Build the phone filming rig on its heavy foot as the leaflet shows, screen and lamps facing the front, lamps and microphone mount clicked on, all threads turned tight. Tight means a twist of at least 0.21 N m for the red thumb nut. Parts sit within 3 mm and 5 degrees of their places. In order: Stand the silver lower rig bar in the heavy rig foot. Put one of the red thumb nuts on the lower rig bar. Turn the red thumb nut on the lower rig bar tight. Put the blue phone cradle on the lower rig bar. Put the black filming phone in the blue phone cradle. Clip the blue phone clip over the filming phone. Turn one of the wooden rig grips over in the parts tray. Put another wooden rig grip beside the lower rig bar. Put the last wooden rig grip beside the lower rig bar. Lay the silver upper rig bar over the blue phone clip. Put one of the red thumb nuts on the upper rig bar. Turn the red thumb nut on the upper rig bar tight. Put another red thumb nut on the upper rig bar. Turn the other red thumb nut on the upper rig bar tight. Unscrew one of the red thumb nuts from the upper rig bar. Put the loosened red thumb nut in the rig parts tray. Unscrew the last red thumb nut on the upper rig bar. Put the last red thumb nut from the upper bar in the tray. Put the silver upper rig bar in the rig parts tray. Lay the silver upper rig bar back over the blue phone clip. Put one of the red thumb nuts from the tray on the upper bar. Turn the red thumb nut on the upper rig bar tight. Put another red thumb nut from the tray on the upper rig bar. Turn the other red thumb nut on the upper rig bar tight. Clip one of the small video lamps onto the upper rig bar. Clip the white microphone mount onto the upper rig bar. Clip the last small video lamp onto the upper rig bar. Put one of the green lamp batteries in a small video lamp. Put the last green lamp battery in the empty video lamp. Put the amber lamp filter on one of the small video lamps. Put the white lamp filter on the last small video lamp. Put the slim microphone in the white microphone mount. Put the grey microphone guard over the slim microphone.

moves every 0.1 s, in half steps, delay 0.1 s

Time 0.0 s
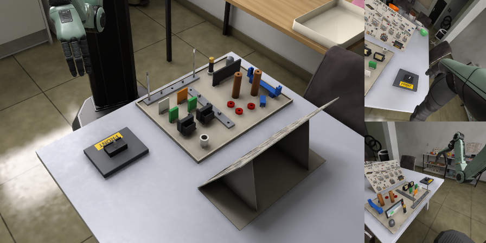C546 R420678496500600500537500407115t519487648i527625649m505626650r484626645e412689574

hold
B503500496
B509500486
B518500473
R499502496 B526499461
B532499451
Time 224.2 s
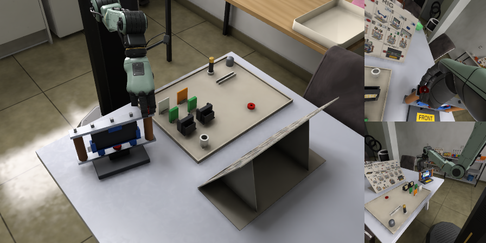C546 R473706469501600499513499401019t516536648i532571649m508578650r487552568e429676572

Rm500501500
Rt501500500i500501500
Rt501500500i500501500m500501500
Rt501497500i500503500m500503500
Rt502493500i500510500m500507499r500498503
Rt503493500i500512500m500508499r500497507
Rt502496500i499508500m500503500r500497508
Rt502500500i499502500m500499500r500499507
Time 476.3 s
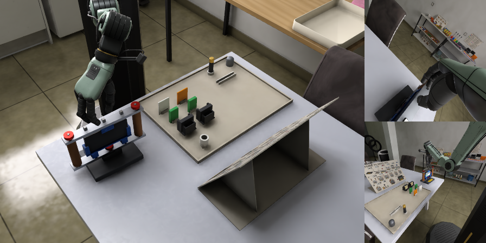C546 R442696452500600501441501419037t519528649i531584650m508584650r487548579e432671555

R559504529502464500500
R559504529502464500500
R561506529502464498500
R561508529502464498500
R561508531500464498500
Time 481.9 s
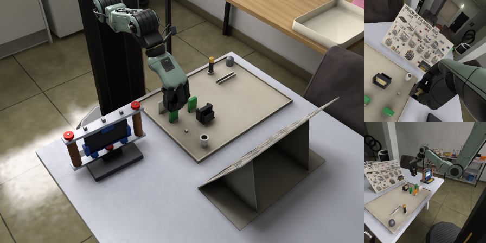C546 R492705478499600502561502421026t520534648i531579650m507579650r487552568e432675570

R416436468502504502500
R412444465
R405454464502502500500
R401466462502504500500
R407484464
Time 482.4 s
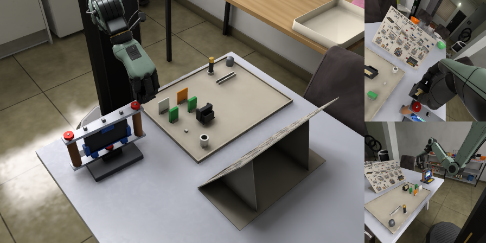C546 R469689470500600503559503420026t520534648i531579650m507579650r487552568e428674562

R418502468500502502500
R442518478500502502500
R472524488
R489522496500502502500
R498510500
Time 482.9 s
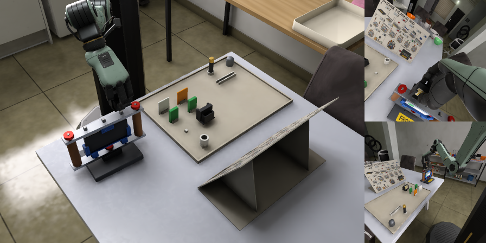C546 R453692463500600504558503419026t520534648i531579650m507579650r487552568e424673559

hold
Rt502531489i498482494
hold
R500502502
R502508502500498498500
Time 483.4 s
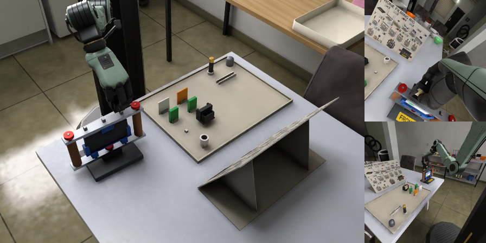C546 R453693463499600504558503418026t519534648i531578650m507579650r487552568e424673560

R502512502
R500514500
R500516500
R500518500
R500518500
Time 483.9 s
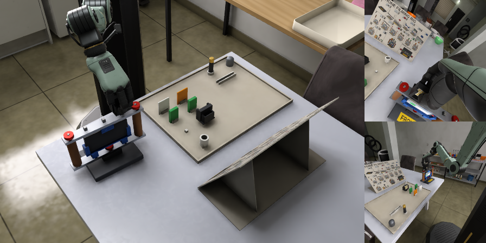C546 R453697464500600504558503419026t519534648i531578650m507579650r487552568e423673561

R500518502
R500522502
R500528500500500500500
R500532500t504532489i497483495
hold
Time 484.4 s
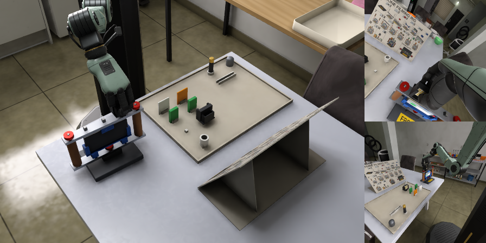C546 R453698463501600502558501419026t519534648i531578650m507578649r487552568e423674562

R498524502
R498514500
R498504500
R498498502
R500494502
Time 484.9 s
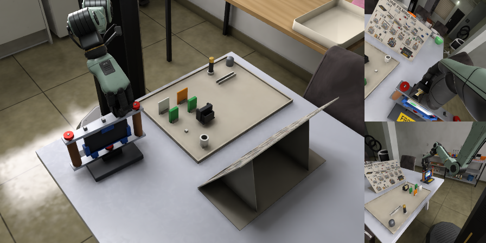C546 R453698464500600503558502419026t519534648i530578650m507579650r487552568e423674562

hold
hold
R500498502
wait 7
R500500500t503523493i499488496m500488495
Rt501507499i500496499m500496499
Rt500499500i500501500m500501500
hold
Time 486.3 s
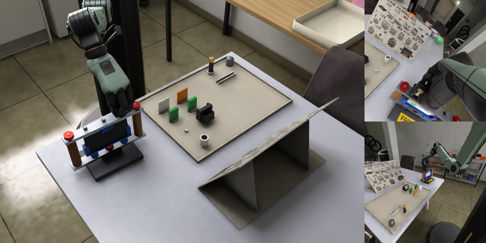C546 R453698464500600503558502419028t519533648i531579650m508579650r487552568e423674562

R500500502i500501500m500501500
Rt500500499i500501500
Rt500497500i500503500m500503500
Rt500493500i500507500m500507500r500498504
Rt501495501i500505500r500497507
Rm500502500r500497508
R500494500r500499506
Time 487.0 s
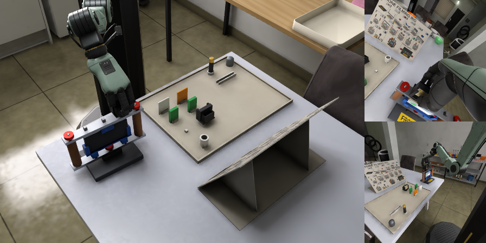C546 R453698464500600503558502419042t519526648i531587650m508587650r487550572e423674562

R498474500m501499500r500500504
R500450500r500500503
R512430500i500499500
R531430501500502500500
R563470503500504502500
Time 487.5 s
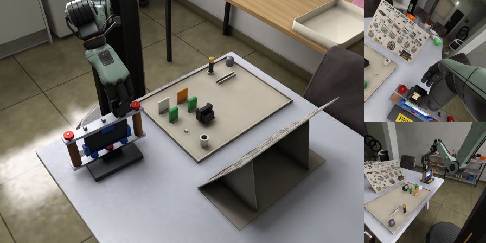C546 R454688464501600503558502419042t519526649i531587650m508587650r487548579e424673558

R592516506500506502500
R600544509500506502500
R596554508500506500500
R592560506500506500500
R590564507498506500500
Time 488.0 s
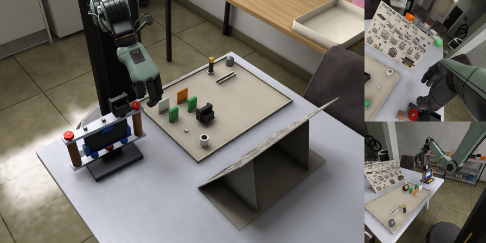C546 R477691465499600503554503416042t519526649i530586650m509586650r487548579e432672558

R588566507498506498500
R586570507498506498500
R582572508498506500500
R580576506
R578578504498504498500
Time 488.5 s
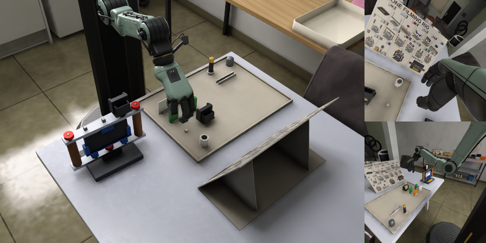C546 R501710467498600503549504413042t519526649i530586650m509587650r487548579e439671560

R574578505498506498500
R559574505
R545566503498502498500
R525552502
R508534501
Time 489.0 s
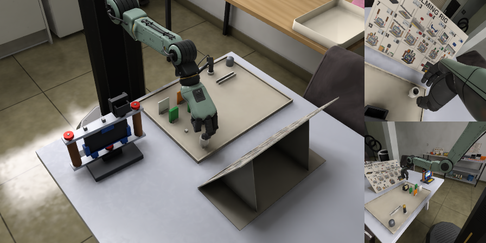C546 R519730468498600503546504411042t519526649i530586650m509586650r487548579e448668557

R498518502
hold
hold
R500500500
R500502498
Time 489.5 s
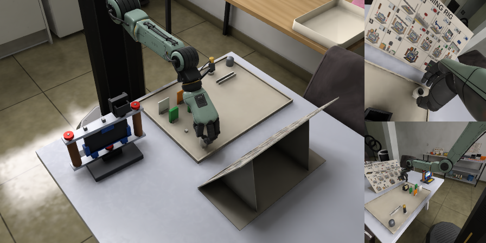C546 R520735468498600502546503411042t519526649i530586650m509586650r487548579e448668557

R500514498502502500500
R500524498
R500526500
R500524500
R500518500
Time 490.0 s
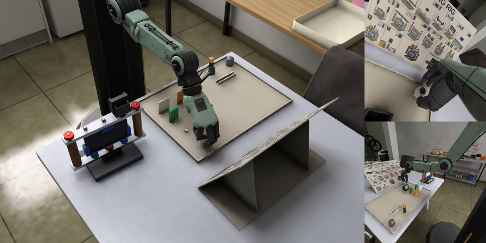C546 R520739468498600504545504411042t519526649i530586650m509586650r487548579e449668557

R500512500
R500506500
hold
hold
Rt500503500i500497500m500497500
Rt500506500i500494500m500494500
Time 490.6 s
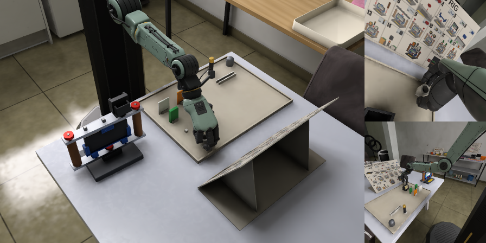C546 R520742468499600503545504411042t519526649i530586650m509586650r487548579e449667556

Ri500493500
Rt500505500i500493500m500494500
Rt500505500i500493500m500494500
Rt500505500i500493500m500494500
Rt500501499i500497499m500499499
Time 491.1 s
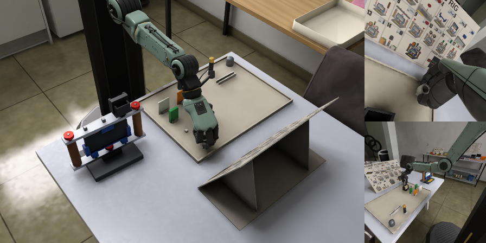C546 R520742468499600503545504411026t520532649i531577651m509578650r487548579e449667556

Rt501515496i499492497m499494497r500500498
Rt503528491i498487495m499489495r500500496
Rt504535487i497483494m499485493
Rr500500496
Ri497482494m499483493r500500497
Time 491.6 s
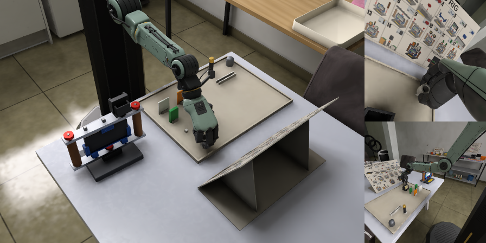C546 R520742468499600503545504411021t519535648i531574650m508576650r487548576e449667556

Rr500500497
Rr500501497
hold
R498496500r500501497
R492478499
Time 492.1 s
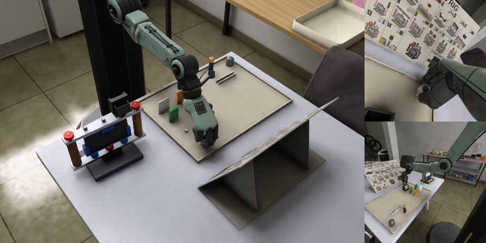C546 R520742468499600503545504411021t519535648i531574650m508576650r487549571e449667556

R481460497r500501498
R465444493
R448432492i497482493r500502498
R438424491500498500500
R432422490
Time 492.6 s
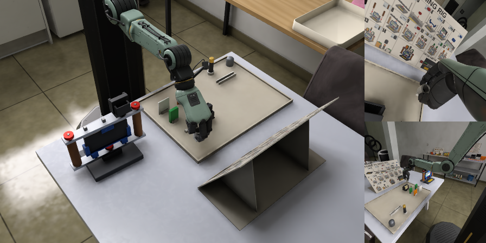C546 R513730467499600503545503411021t519535648i531574650m508576650r487551568e444670559

R429424488
R427424489
R426426489502498500500
R424428489
R423430487500498500500
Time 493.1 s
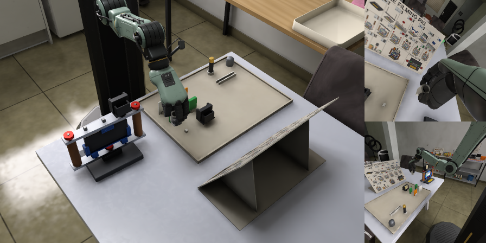C546 R493708464500600502546502411021t519535648i531574650m508576650r487552567e436672561

R421430486
R419432486
R417434486
R415440487502498500500
R411444485
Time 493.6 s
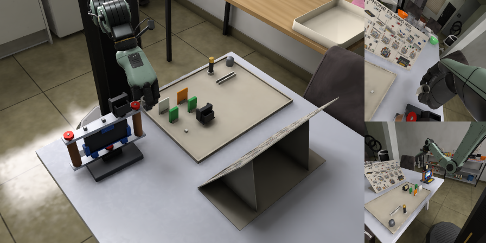C546 R471689461500600502547501412021t519535648i531574650m508576650r487552567e430672557

R407452484502498500500
R405468484
R409504486500498500500
R421536488
R452560493
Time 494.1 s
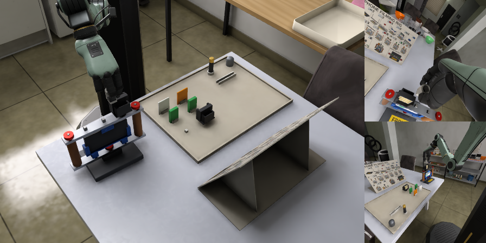C546 R446681457502600502549501413021t519535648i531574650m508576650r487552567e422670552

R481566497t506532488
R496552499
R500532500
R500516500
hold
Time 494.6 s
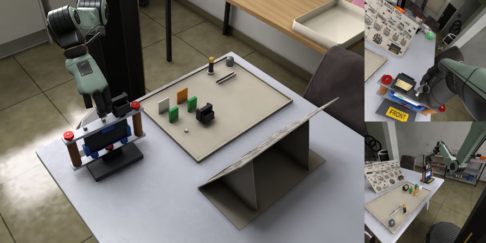C546 R439694456502600502549501413021t520535648i531574650m508576650r487552567e420672557

hold
hold
R502502500500498500500
R500506502500496500500
R500510500500496500500
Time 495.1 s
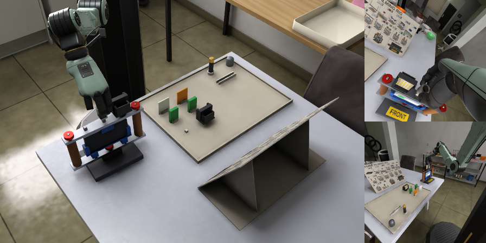C546 R440696456501600502550501414021t520535648i531574650m508576650r487552567e420672558

R500514500
R500518500
R500520500
R500520500
R500520502
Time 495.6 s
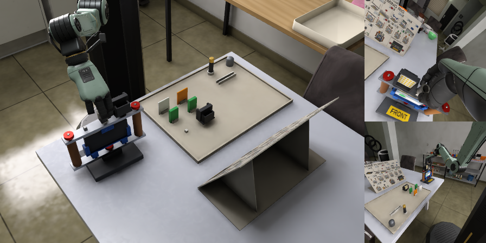C546 R440700456501600502551501414021t520535648i531574650m508576650r487552567e420673559

R500524502
R500530500
R500530500t503533488m499485494
R500526500
R500518500
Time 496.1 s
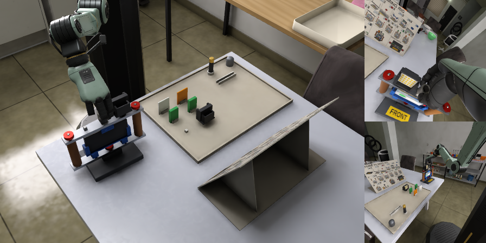C546 R440701456501600501551500414021t520534648i531573650m507575649r487552567e420673559

R498508500
R498500500
R500494500
R500494500
hold
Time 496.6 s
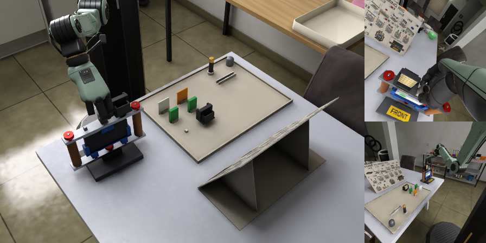C546 R440701456501600502551501414021t519534648i530573650m507575649r487552567e420673559

hold
R500500500
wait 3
Rt502521494i499490497m500491496
Rt500504499i500498499m500498499
Rt500499500i500501500m500501500
hold
Ri499501500m500501500
Rt500500499
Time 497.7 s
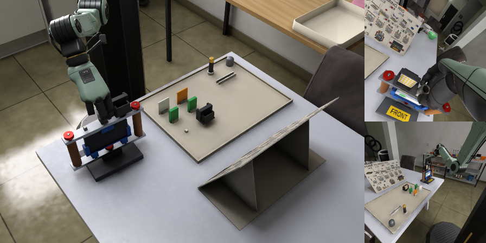C546 R440700456501600502551501414026t519532649i530576650m507577650r487552567e420673559

Rt500497500i500504500m500504500
Rt500493500i500510500m500508500r500498505
Rt500493500i500510500m501508500r500498506
Rt500497500i500506500r500499506
Rr500499507
Rr500499506
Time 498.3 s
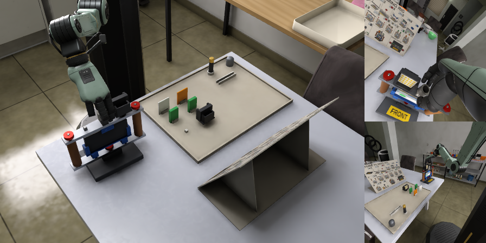C546 R440701456501600502551501414042t519525648i530586650m508586650r487550574e420673559

R500490502r500499504
R500470500r500499502
R504448501
R518432509
R539432518500498502500
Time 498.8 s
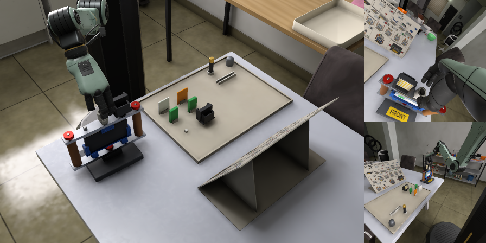C546 R440692457501600502551501414042t519526648i530586650m508586650r487548579e420672557

R566454532500496502500
R585480542502494502500
R592502547
R592516545500496500500
R592526545500494500500
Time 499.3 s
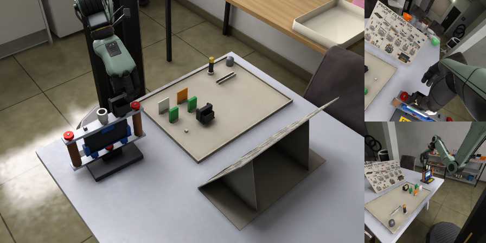C546 R461685467499600502554502416042t519526648i530586650m508586650r487548579e426673559

R590534545
R588540543500496498500
R585544542500494498500
R583544542500494500500
R581546542500496500500
